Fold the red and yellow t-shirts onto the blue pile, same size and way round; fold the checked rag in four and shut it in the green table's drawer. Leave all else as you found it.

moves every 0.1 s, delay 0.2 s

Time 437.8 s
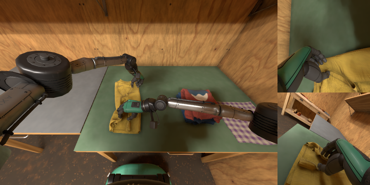C546 R485616314461592500409462517027t515526624i521568625m504568625r488568622l473570609e602563282 L497615376466594500416470454027t515475625i521432625m504432625r488432622l472429609e444538303 E500540

R503491499e504492501 L501488498
R501492500499501499500 L500489498500499499500
R499493500499502498500 L499489498
R499493500 L499489498501499498500
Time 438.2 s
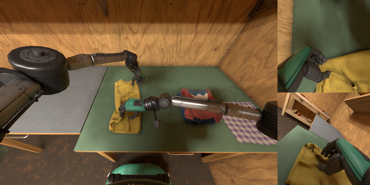C546 R487612314461592500409462517027t515526624i521568625m504568625r488568622l473570609e604560281 L498610375466594500416470454027t515475625i521432625m504432625r488432622l472429609e443535303 E500540

R500493499500501498500 L499490498501498498500
R500493499499502498500 L499490497
R500493500 L498490497500498499500
R500493500499502499500 L497490497500498498500
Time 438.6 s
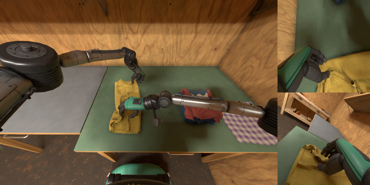C546 R487610314463593500409464519027t515526624i521568625m504568625r488568622l473570609e604558282 L497606375468595500417472452027t515475625i521432625m504432625r488432622l472429609e440532303 E500540

R500493500500502498500 L497490497
R499493500500502498500 L497489497500499498500
R499494499500501498500 L497489497501498498500e492490498
R500494499499501498500 L496490497501498498500
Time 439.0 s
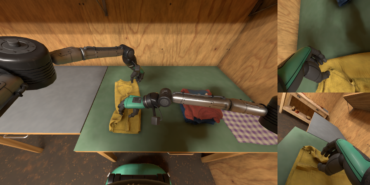C546 R487607314466594500408466522027t515526624i521568625m504568625r488568622l473570609e604556283 L496602373470595500417474450027t515475625i521432625m504432625r488432622l472429609e436530302 E500540

R500494500499501498500 L494490497500498498500
R500494500499502498500 L494491497500498498500
R499495500 L494490497
R499495500500501499500 L494491497500499499500
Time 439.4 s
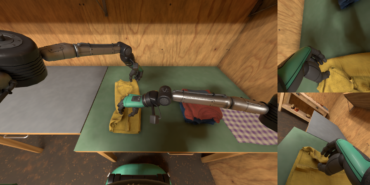C546 R487605314468595500408469524027t515526624i521568625m504568625r488568622l473570609e604555284 L495598372473596500418477448027t515475625i521432625m504432625r488432622l472429609e432527301 E500540

R500496499500501499500 L495493497500499499500
R500497499500501499500 L496495498500499499500
L498497499
hold
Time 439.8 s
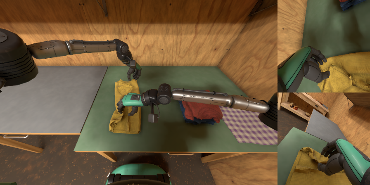C546 R487603314470595500408471526027t515526624i521568625m504568625r488568622l473570609e604554284 L493594371475597500418479446027t515475625i521432625m504432625r488432622l472429609e428525300 E500540

hold
R496500498500500499500
R491500496500499498500
R486501493500499496500
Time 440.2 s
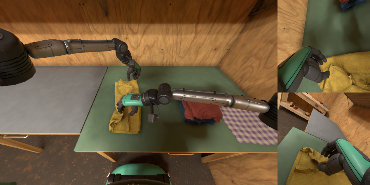C546 R487603314470595500408471526027t515526624i521568625m504568625r488568622l473570609e604554284 L492594371475597500419479446027t515475625i521432625m504432625r488432622l472429609e427524300 E500540

R484503491500499496500
R482505490500498495500
R482506491501498495500
R483508492501498495500
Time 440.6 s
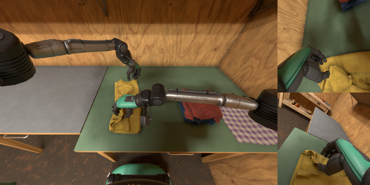C546 R482604311475597500406476525027t515526624i521568625m504568625r488568622l473570609e599555287 L492594371475597500419479446027t515475625i521432625m504432625r488432622l472429609e428524300 E500540

R486510492501499495500
R488510493500499495500
R489511494500499496500
R491514496
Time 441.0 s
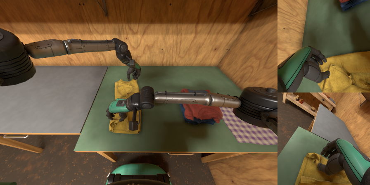C546 R475607307482598500404483523027t515526624i521568625m504568625r488568622l473570609e591557292 L492594371475597500419479446027t515475625i521432625m504432625r488432622l472429609e428524300 E500540

R492517496
R495518498
R498517499e497506500
R500513500
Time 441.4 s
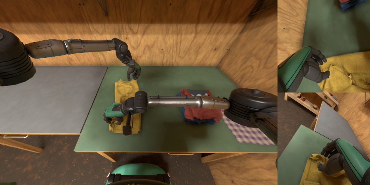C546 R471614306485599499403486522027t515526624i521568625m504568625r488568622l473570609e586560293 L492594371475597500419479446027t515475625i521432625m504432625r488432622l472429609e428524300 E500540

R500510500
hold
R500502499
hold
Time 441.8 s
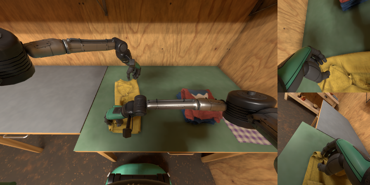C546 R471618305485599500404486522027t515526624i521568625m504568625r488568622l473570609e585562293 L492593371475597500419479446027t515475625i521432625m504432625r488432622l472429609e427524299 E500540

hold
Rt500502500i500498500m500497500r500496500l500497500
R500501500t500504500i500496500m500495500r500494500l500495500
R500502500t500504500i500496500m500495500r500494500l500495500
Rt500504500i500496500m500495500r500494500l500495500
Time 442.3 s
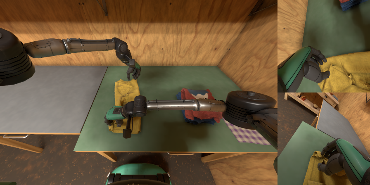C546 R471619305485599500404485522026t515526624i521567625m504568625r487568622l473570609e585562293 L492593371475597500419479446027t515475625i521432625m504432625r488432622l472429609e427524299 E500540

Rt500504500i500496500m500495500r500494500l500495500
Rt500504500i500496500m500495500r500494499l500495500
Rt500504500i500496500m500495500r500494499l500495500
Rt500504500i500496500m500495500r500494500l500495500
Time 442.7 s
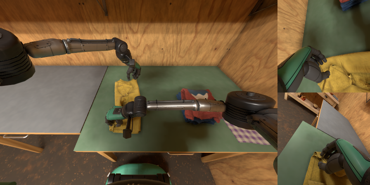C546 R471619305485599500404485522016t515531624i521562625m504561625r487560622l472563609e585562292 L492593371475597500419479446027t515475625i521432625m504432625r488432622l472429609e427524300 E500540

Rt500504500i500495500m500495500r500495500l500495500
Rt500505500i500495500m500494500r500495500l500495500
Rt500505500i500495500m500494500r500494500l500495500
Rt500505500i500495500m500494500l500495500
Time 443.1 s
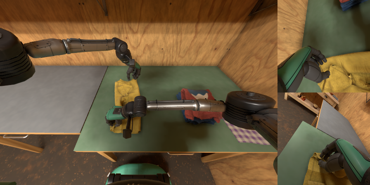C546 R471619305485599500404485522006t515535624i521557625m504556626r487553622l472556609e585562292 L492593371475597500419479446027t515475625i521432625m504432625r488432622l472429609e427524300 E500540

Rt500506499i500494499m500493499l500496500
Rt500508500i500493499
Rt500506499i500497499m500497498
R501502500t501517494i499491497m501494497
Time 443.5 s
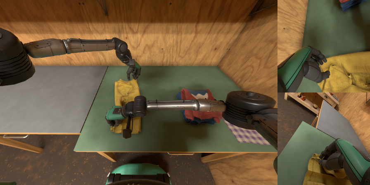C546 R471619306485599500404485522000t515537625i521553626m504551627r487547622l472550609e585562293 L492593371475597500419479446027t515475625i521432625m504432625r488432622l472429609e427524300 E500540

Rt503529487i498485494m501490495
Rt504537482i498482492m501488494
R501501500
R501499499
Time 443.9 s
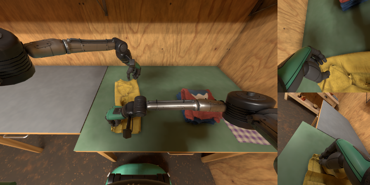C546 R471619306485599500404485522000t515539625i521550625m503549626r487547622l472549609e585562293 L492593371475597500419479446027t515475625i521432625m504432625r488432622l472429609e427524300 E500540

R501497498
R502495497
R503494497
R504495496
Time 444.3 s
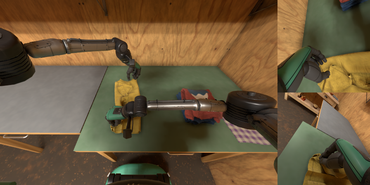C546 R472618305485599500403485522000t514543625i521549625m506547625r487547622l472549609e585562292 L492593371475597500419479446027t515475625i521432625m504432625r488432622l472429609e427524299 E500540

R505496495t505532484
R505498494
R505498493
R506499493
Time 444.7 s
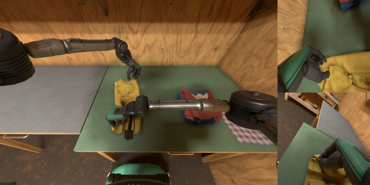C546 R473616304485599500404486522000t514543625i521549625m506547625r487547622l472549609e587561292 L492593371475597500419479446027t515475625i521432625m504432625r488432622l472429609e427524299 E500540

R506500493
R504502493
R503502494
R503502496
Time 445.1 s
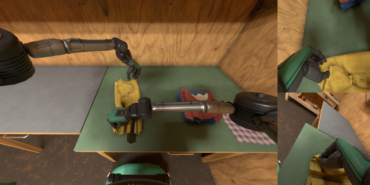C546 R475616301485599500404485522000t514543625i521549625m506547625r487547622l472549609e590562290 L492593371475597500419479446027t515475625i521432625m504432625r488432622l472429609e427524299 E500540

R502501497
hold
R500500499
hold
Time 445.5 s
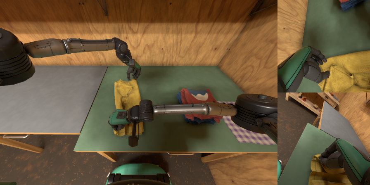C546 R477617299485599500404485522000t514543625i521549625m506547625r487547622l472549609e591562289 L492593371475597500419479446027t515475625i521432625m504432625r488432622l472429609e427524299 E500540

hold
R498499500
R497498500
R495497501
R494497502
R493497502
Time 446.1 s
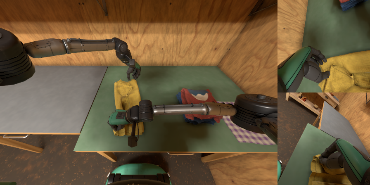C546 R476617299485599500404485522000t514543625i521549625m506547625r487547622l472549609e590562290 L492593371475597500419479446027t515475625i521432625m504432625r488432622l472429609e427524299 E500540

R492498502
R493500502
R493502503
R494504502
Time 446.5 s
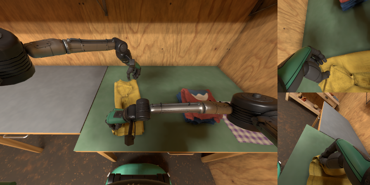C546 R473616300485599500403486522000t514543625i521549625m506547625r487547622l472549609e588562291 L492593371475597500419479446027t515475625i521432625m504432625r488432622l472429609e427524299 E500540

R494505502
R496505502
R497503501
R499502501
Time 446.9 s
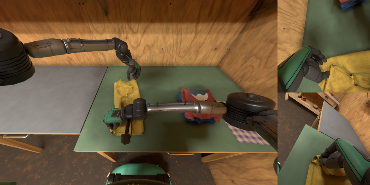C546 R471617301485599500404486522000t514543625i521549625m506547625r487547622l472549609e585563292 L492593371475597500419479446027t515475625i521432625m504432625r488432622l472429609e427524299 E500540

hold
hold
hold
Rt504527486i499485493m499493495r500502500l500501500
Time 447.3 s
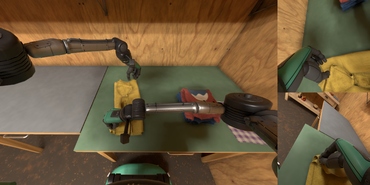C546 R470618301485599500404485522000t515543625i521550625m506547625r487547622l472549609e584564292 L492593371475597500419479446027t515475625i521432625m504432625r488432622l472429609e427524300 E500540

R500499500t502510495i500500499m498504499r500507500l499507501
Rt501489499i501512500m498517500r499517500l499517501
Rt501481501i501513500m499517501r500519500l500519500
Rt501478501i500518500m499513501
Ri500511500m499509500r501508500
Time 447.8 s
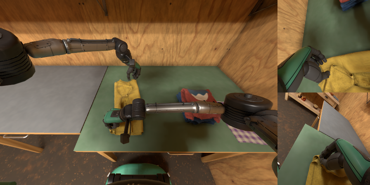C546 R470618301485599500404486522001t515540623i521556625m505556625r487558622l471561610e584564292 L492593371475597500419479446027t515475625i521432625m504432625r488432622l472429609e427524300 E500540

Rt500496500i500505500l501503499
Rt500501500
Rm500501500
hold
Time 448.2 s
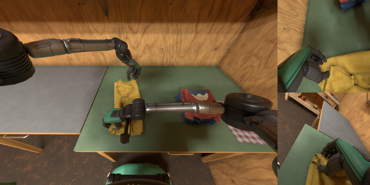C546 R470618301485599500404486522031t515523624i521569625m504568625r488569622l472571609e584564292 L492593371475597500419479446027t515475625i521432625m504432625r488432622l472429609e427524299 E500540

Rt500501500
R500499499
R500498499
R500497500
hold
R500498500
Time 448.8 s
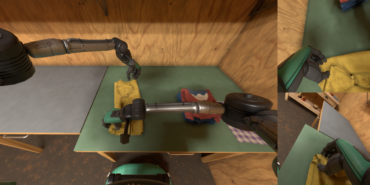C546 R470618301485599500404485522029t515525624i521569625m504569625r488569622l472571609e584564292 L492593371475597500419479446027t515475625i521432625m504432625r488432622l472429609e427524299 E500540

hold
hold
hold
R500494500t500495500i500505500m500505500r500505500l500505500 L494497494500498499500t500505500i500495500m500494500r500495500l500495500
R501487500 L487495488500496498500t500506500i500494500r500494500l500494500
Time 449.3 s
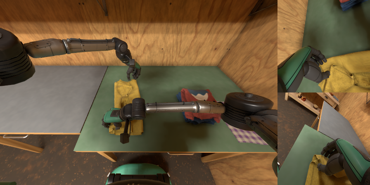C546 R470617301485599500404486522029t515525624i521569625m504569625r488569622l472571609e584563292 L492593371475597500419479446027t515475625i521432625m504432625r488432622l472429609e427524299 E500540

R501481500e502488504 L481493482500494496500m500495500e472488487
R502480500500501500500 L478494479500492495500
R505481501499506500500 L478495476499492495500
R508484502498512500500 L479498475499492496500
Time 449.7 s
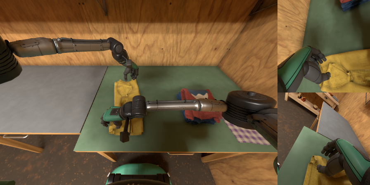C546 R470613301485599500404485522038t515520624i521574625m504574625r488574622l472576609e585561293 L488592367478598499421481442038t515480625i521427625m504427625r487426622l472424609e420521297 E500540

R512486502497516499500 L480499475499492496500
R514486502497517499500 L480500476499492496500
R517488502497516500500 L481499477499492496500e475496480
R519489503498516500500e509497494 L482500477499492496500e477496479
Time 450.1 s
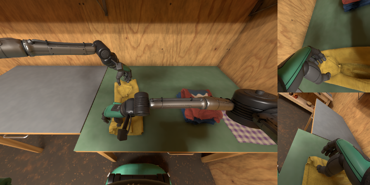C546 R473606302485599500408486536039t515520624i521574625m504574625r488574622l472576609e588560292 L479591357485599497427487433039t515480625i521426625m504426625r487426622l472424609e407519289 E500540

R521491503498516499500e514499493 L485499477499493496500
R522493503497516499500 L488501477499493496500
R522494504497516499500 L491498478500493496500
R522497503497516499500 L494500477499492496500
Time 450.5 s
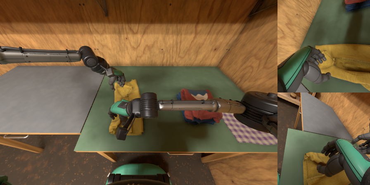C546 R481602304485599500419488557039t515520624i521574625m504574625r488574622l472576609e594560289 L472591347492600495434490425039t515480625i521426625m504426625r487426622l472424609e397518280 E500540

R522499502497515500500 L497500476499493496500
R522499503498515500500 L500502476499493496500
R523500504498516499500 L503504476499493496500
R524500504497516499500 L505505477499493496500
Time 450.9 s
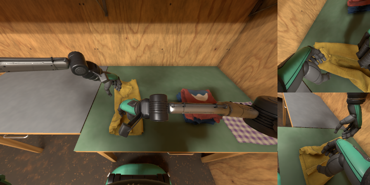C546 R490600305485599499434491574039t515520624i521574625m504574625r488574622l472576609e599561285 L470591338498600494442494419039t515480625i521426625m504426625r487426622l472424609e390519272 E500540

R525500504497516499500 L507507476500494497500
R526501503497516499500e514496490 L509509476500494497500e496504495
R528501503497516499500e515495489 L512511476499493496500e499504499
R529501504497516499500e515495487 L514511476499493496500
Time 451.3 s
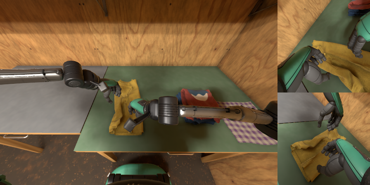C546 R500600307485599499453494588039t515520624i521574625m504574625r488574622l472576609e605561280 L472593328505600494450497414039t515480625i521426625m504426625r487426622l472424609e386522268 E500540

R528502504497515499500e514496487 L516512477499494497500
R525502503498514500500e513495488 L516511479500494497500
R521502502498511500500 L514510483500495497500
R516501502499508499500 L511507487500497498500
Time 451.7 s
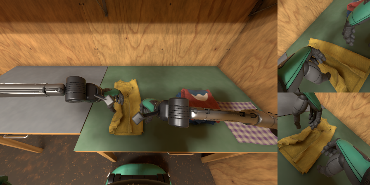C546 R512600308485599498474498596039t515520624i521574625m504574625r488574622l472576609e611559275 L477598319510599494458499409039t515480625i521426625m504426625r487426622l472424609e386524268 E500540

R509501501 L507503493
hold
R500500500500500500500 L500500500
hold
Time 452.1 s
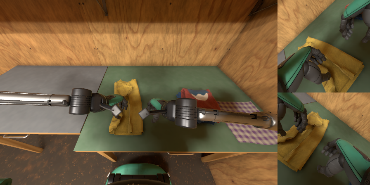C546 R519601309485599498486500599039t515520624i521574625m504574625r488574622l472576609e614557272 L482601313514599495463500407039t515480625i521426625m504426625r487426622l472424609e388526271 E500540

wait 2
B498501505
B493505519
R499499499 B487510535
B484512542
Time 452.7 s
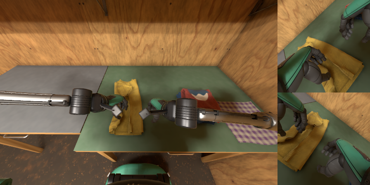C546 R519601309485599498486500599039t515520624i521574625m504574625r488574622l472576609e614557271 L482601313513599494463500407039t515480625i521426625m504426625r487426622l472424609e388526271 E500540

B487510536
B493506520
hold
hold
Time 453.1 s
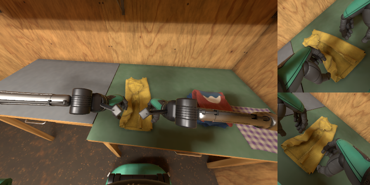C546 R519600309486599498486500599039t515520624i521574625m504574625r488574622l472576609e616557273 L483601313514599495463500407039t515480625i521426625m504426625r487426622l472424609e389526272 E500540

hold
hold
hold
hold
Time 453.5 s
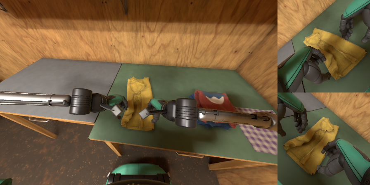C546 R518601308485599498486500599039t515520624i521574625m504574625r488574622l472576609e614557271 L482601313513599494463500407039t515480625i521426625m504426625r487426622l472424609e387526270 E500540

hold
hold
hold
hold
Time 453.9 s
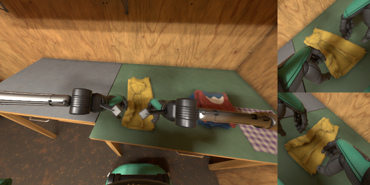C546 R519601309485599498486500599039t515520624i521574625m504574625r488574622l472576609e614557272 L482601313514599495463500407039t515480625i521426625m504426625r487426622l472424609e388526271 E500540

R500503498 L501503497
R500507497500500499500 L502507494
R500512494499500498500 L503512492
R500515493499500498500 L504515491
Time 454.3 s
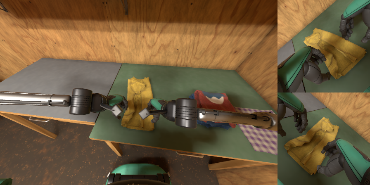C546 R519601309485599498486500599039t515520624i521574625m504574625r488574622l472576609e615557272 L483601313514599495463500407039t515480625i521426625m504426625r487426622l472424609e388526271 E500540

R500519493499500498500 L504519491500499500500
R501520494499500498500 L503520492
R501520495 L502520495
R500519495500500499500 L502519497
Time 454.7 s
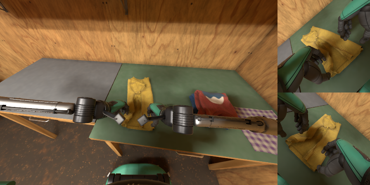C546 R519607306488599497486501599039t515520624i521574625m504574625r488574622l472576609e614560271 L484607309513599495463500407039t515480625i521426625m504426625r487426622l472424609e389530273 E500540

R500515497 L501516498e504507505
R500511498 L500512499e502505503
R500506499 L500506499500500499500e501502501
R500503499
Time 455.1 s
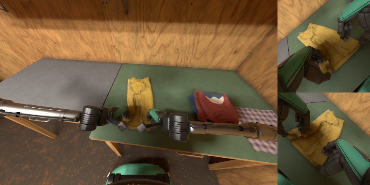C546 R519615304490599496485502599039t515520624i521574625m504574625r488574622l472576609e613563270 L485615308513599495463500407039t515480625i521426625m504426625r487426622l472424609e391534276 E500540

hold
hold
R500502500 L500502500
R500504500 L500504500
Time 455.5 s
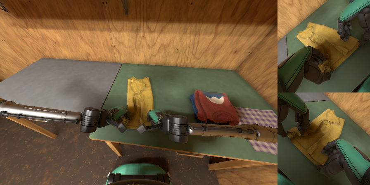C546 R519617304490599497486502599039t515520624i521574625m504574625r488574622l472576609e613564269 L485617308514599495463500407039t515480625i521426625m504426625r487426622l472424609e391535276 E500540

R500506500 L500505500
R500505500 L500505500
R500503499
R500501500 L500502500
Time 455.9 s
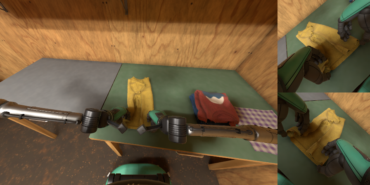C546 R519619304490599497486502599039t515520624i521574625m504574625r488574622l472576609e613564269 L485618308514599495463500407039t515480625i521426625m504426625r487426622l472424609e391536276 E500540

hold
Rm501500500 Li499499500
hold
Lm500499501
R500502500m500501501 L500503500
R500503500 L500504500m499499501r500499500
R500503500 Li500499500
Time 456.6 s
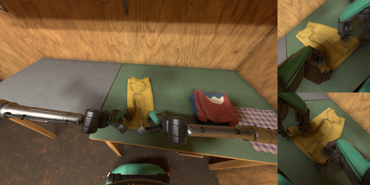C546 R519619304490599497486502599039t515520624i521574625m504574625r488574622l472576609e613565269 L485619308514599495463501407039t515481625i521426625m504426625r488426622l472424609e391536276 E500540

L499504499
Li501499500m500498501
hold
Lm500498502r500501500
Rt500503500i500497500m500499501r500497500l500496500 Lt500497500i500502500m500501501r500503500l500502500
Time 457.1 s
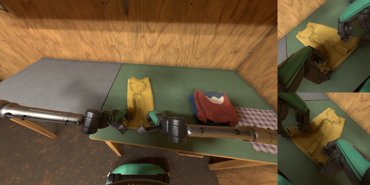C546 R519619304490599497486501599039t515520624i521574625m504573625r488574622l472576609e613565269 L485619308514599496463501407039t515481625i521426625m504427625r487425622l472424609e391536277 E500540

Rt500505500i500495500m500496501r500495500l500494500 Lt500494500i500504500m500504501r500505500l500504500
Rt500505500i500495500r500495500 L500503499r500505500l500505500
Rt500504500i500495500m500495500r500495500l500495500 Lt500495500i500504500m500504500r500505500l500505500
Rt500504500i500495500m500495500r500495500l500495500 Lt500495500i500504500m500504500r500505500l500505500
Rt500504500i500494500r500495500l500495500 L499503499i500504500m500504500r500505500l500505500
Rt500504500i500494500m500496501r500495500l500495500 Lt500496500i500504500m500504501r500505500l500505500
